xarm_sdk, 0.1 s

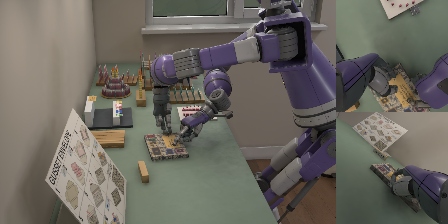R 388 164 0, 26 24 -93, 68 64 35, 0, tips 33 78 94, 27 113 120, 5 40 64, -10 38 59. L 467 133 49, -35 72 -59, -29 52 81, 19, tips 15 -31 124, 24 -65 125, 7 -66 124, -10 -41 65. Base. Camera 132 1612 730, 21 -90 -37, -98 -22 -1
right.set_servo_cartesian([388.2, 163.7, 0.1, 159.2, -0.2, 133.1])
right.set_gripper_position(0)
right.move_thumb(33.1, 78.2, 94.4)
right.move_index(27.0, 112.6, 120.2)
right.move_middle(5.2, 39.7, 64.3)
right.move_ring(-9.7, 38.0, 59.0)
left.set_servo_cartesian([466.5, 132.9, 49.4, 126.3, 1.4, -153.0])
left.set_gripper_position(172)
left.move_thumb(15.2, -30.7, 124.1)
left.move_index(23.9, -64.5, 125.2)
left.move_middle(6.5, -65.7, 124.2)
left.move_ring(-9.8, -40.7, 65.1)
base.move(0.0, 0.0, 0.0)

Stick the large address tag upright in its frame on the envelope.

right.set_servo_cartesian([387.2, 163.9, -3.1, 160.2, -0.1, 133.2])
right.move_thumb(33.0, 78.4, 95.0)
right.move_index(28.9, 104.6, 123.2)
right.move_middle(5.2, 39.7, 64.2)
right.move_ring(-9.7, 38.0, 59.1)
left.set_servo_cartesian([469.9, 127.7, 55.9, 126.3, 1.4, -153.0])
left.set_gripper_position(177)
left.move_thumb(15.2, -30.6, 124.1)
left.move_index(24.0, -63.8, 125.2)
left.move_middle(6.7, -67.1, 125.2)
left.move_ring(-9.9, -41.0, 64.7)
base.move(-0.1, 0.1, 0.0)
